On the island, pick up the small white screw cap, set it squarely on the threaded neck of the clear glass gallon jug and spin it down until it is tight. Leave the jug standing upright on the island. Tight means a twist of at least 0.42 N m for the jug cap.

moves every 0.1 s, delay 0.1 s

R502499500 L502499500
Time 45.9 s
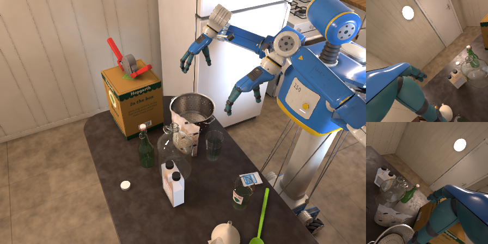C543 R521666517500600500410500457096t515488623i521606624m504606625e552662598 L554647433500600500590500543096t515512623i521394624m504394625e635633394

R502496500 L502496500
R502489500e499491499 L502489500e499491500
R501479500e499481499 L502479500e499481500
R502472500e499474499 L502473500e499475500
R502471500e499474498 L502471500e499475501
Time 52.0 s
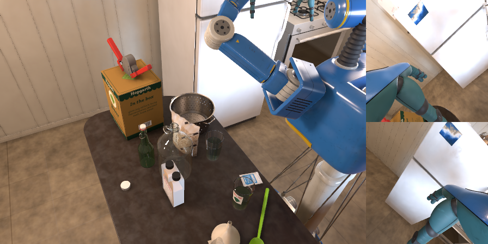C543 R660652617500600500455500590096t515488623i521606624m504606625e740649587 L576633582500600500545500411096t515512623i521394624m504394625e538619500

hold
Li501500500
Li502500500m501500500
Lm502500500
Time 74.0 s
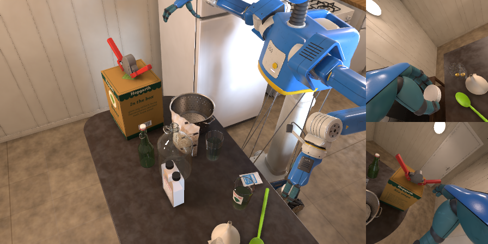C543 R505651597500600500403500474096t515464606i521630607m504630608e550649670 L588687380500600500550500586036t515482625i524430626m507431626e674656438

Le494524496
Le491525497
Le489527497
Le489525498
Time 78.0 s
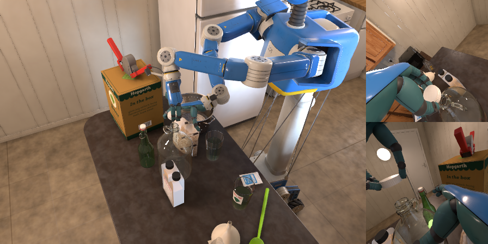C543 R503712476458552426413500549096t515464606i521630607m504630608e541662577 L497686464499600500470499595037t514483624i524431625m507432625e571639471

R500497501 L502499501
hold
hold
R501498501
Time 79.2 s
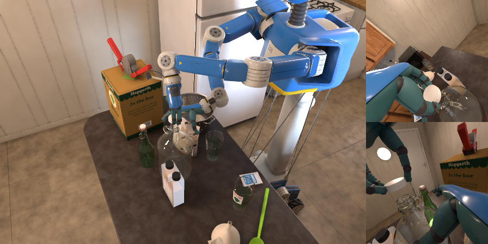C543 R500717471458552426413500549096t515464606i521630607m504630608e545665572 L497694464500600500470501595037t514483624i524431625m507432625e571640470

R493516485 L501513501
R494515487500500501500 L501511501
R496510490 L501508502
R497506495 L502507503
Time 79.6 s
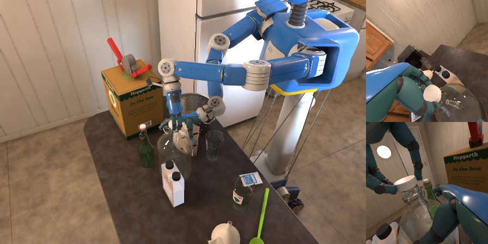C543 R498723466458552426413500549096t515464606i521630607m504630608e551671565 L497698464500600500469500595037t516483624i524431625m506432625e571643470

L502506503
R500500501 L501506503t500492499
L500504502m500504499
Lt499491499i499505499
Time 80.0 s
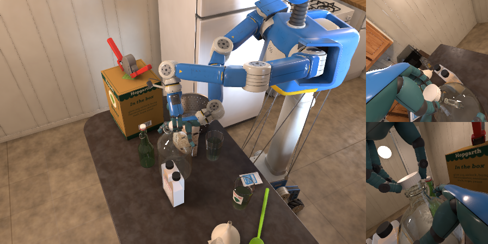C543 R497724464458552426413499549096t515464606i521630607m504630608e552672564 L498701464500600500470500595037t515483624i524430625m506432625e571644470

hold
hold
Rt500504504i500495504m500495504 L501498501500513500500
Rt500505505i500495505 L500498501500527500500
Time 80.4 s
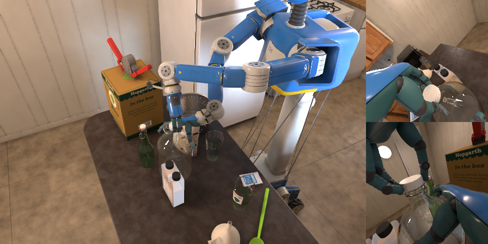C543 R497724464458552426413499549096t515464606i521629607m504630608e552672564 L498701464501600499470501595036t515483624i523431625m506433625e572644469

Ri500496504m500495504 L500498500501538500500
Rt500503503i500496503m500496504 L500498500501542500500e525490471
Rt500498498i500495504m500496504 L500498501501544500500
Rm500496504 L500498502501545500500
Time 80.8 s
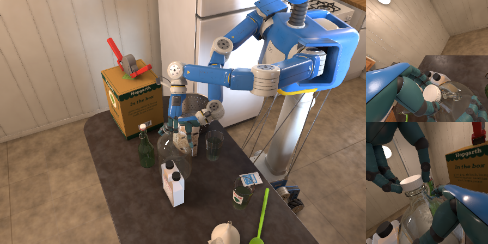C543 R497724464458552426413499549096t515468611i521623613m504623614e552672564 L497701464501600499527501596036t515483624i523431625m506433625e581640458

Ri500496503m500495504 L500498502501545500500
Ri500495504m500500499 L500498502501545500500e529500475
Rm500500499 L500498502501544500500
Ri500495503 L500498503501545500500
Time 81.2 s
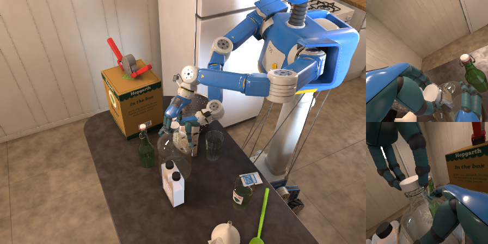C543 R497724464457552426413499550096t515466609i521618617m504622616e552672564 L497701464501600499571500570036t515483624i523431625m506433625e593640448

R501498502i500494504 L501499503500545500500e521504485
Ri500495503 L501498503500545500500
Rt500504503i500498501m500498501 L501499503501545500500
Rt500510506i500494501m500496501 L501499503501545499500
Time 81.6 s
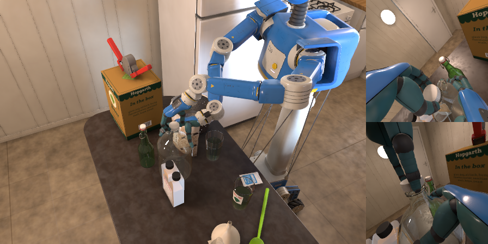C543 R497724464457552426413499550096t515466609i521614620m504623615e552672564 L496701464500600499598500518036t515483624i523430625m506432625e600642443

Rt500515509i499490503m500494502 L501498503501544500500
Rt500514508i499488504m500493502 L502498503500545500500
Ri499488504m500492503 L502499503500545500500
Rt498509505i499488504m500492503 L502499503500546499500
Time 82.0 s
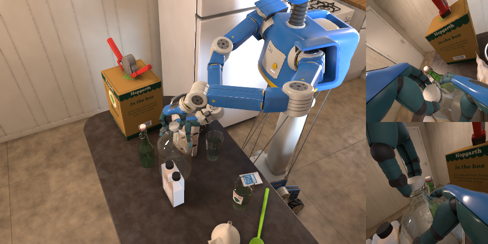C543 R497724465457552426413500550096t517476616i521611621m504619616e552671564 L496701465500600500588500453036t515483624i523430625m506432625e598650443

Rt497508503i499487504m500491503 L502499503500546499500
Rt497509504i499486505m500490504 L503499503500545499500e462512528
Rt497511504i499485505 L503498503500542500500t499491499i500505499
Rt496511504m500490504 L503498502499536500500
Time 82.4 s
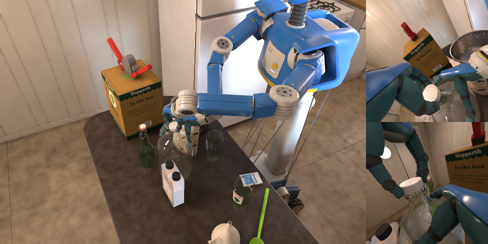C543 R496723465457552426413499550096t517477617i522608623m504617618e552672564 L496701465501600501548500412036t515483624i523431625m506432625e586655451

L502498502499524500500
Rt495511503
Rt495510503
hold
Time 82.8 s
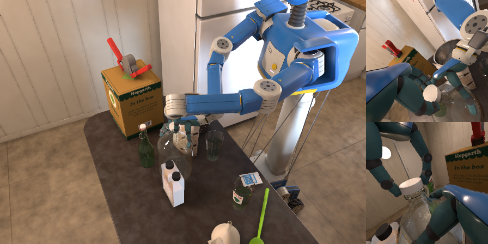C543 R496723465457552426413499550096t517478617i522608623m504617619e552672564 L496701465500600501529500404036t515483625i524431625m506433625e579656457

hold
Lt500495500i500502500m500501500
Rt495509502i499485503m501489503 L502498501499499500500t500501500i500501500m500501500
L502498501499496500500t500502500i500498500m500498500
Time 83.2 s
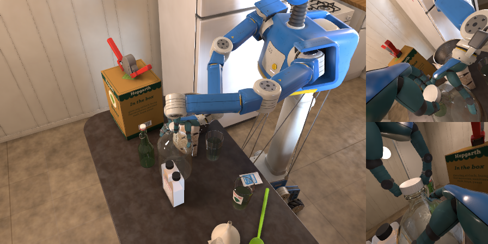C543 R496723465457552426413499550096t517478618i522608623m504617619e552672564 L496701465501600500529500404037t515484625i524431625m506433625e580656457

L502498501500492500500t500504500i500496500m500496500
L502498501500481500500t500508500i500487500m500486500
L501498501500469501500t500506500m500487500
L501498500500459501500t501501500i500492500
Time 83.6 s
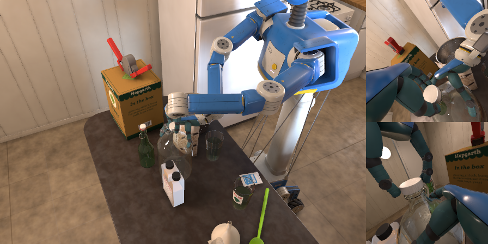C543 R496723465457552426413499550096t517478617i522607623m505617619e552672564 L496701466501600499545499410051t514490625i524423626m506424625e587655450

L501497500500454501500e535484475
Ri499484504 L501498501500452500500
L500498501500453501500t500498500
L500498501500454501500
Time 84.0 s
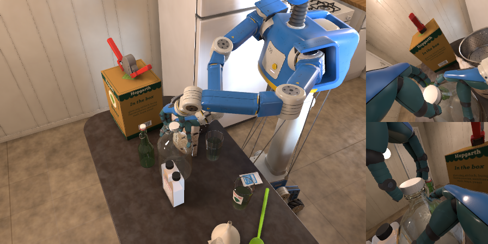C543 R497723465457552426414499550096t517478618i523607623m505617619e552672564 L496701465501600499591499458056t515489625i524418625m506418625e598648443

L500498501500455501500
L501498501501454501500e497479506
L501498500500452501500
L501497500500451501500
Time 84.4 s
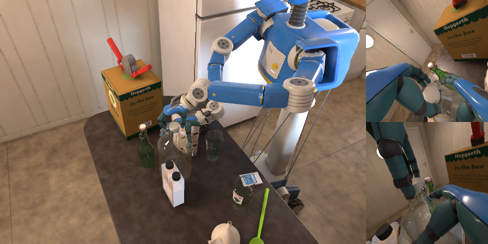C543 R497723465457552426414499550096t517478618i523607623m505617619e552672564 L497701465501600500598500517055t515488625i524418625m506418625e599640444

Rt495508502i498483504m501488503 L501498500500451500500
L502499500500453500500
L502498500500456500500e473496521
L502498501499469500500
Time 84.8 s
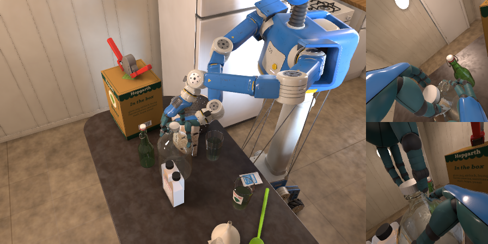C543 R497723465457552426414499550096t517478617i523607623m505617619e552672564 L497701464500600500575500566055t515488625i524418625m506418625e591638450

L501498502499485500500
hold
hold
Lt500499500i500502500m500502500
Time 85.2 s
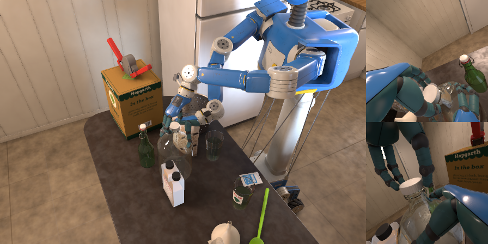C543 R497723465457552426414499550096t517478617i523607623m506616619e552672564 L497701465500600499560501580055t515488625i524418625m506418625e589637452

L501499500t500496500i500505500m500505500
L500499500500501500500
L500499500500502500500t500496500i500505500m500505500
Lt500496500i500505500m500505500
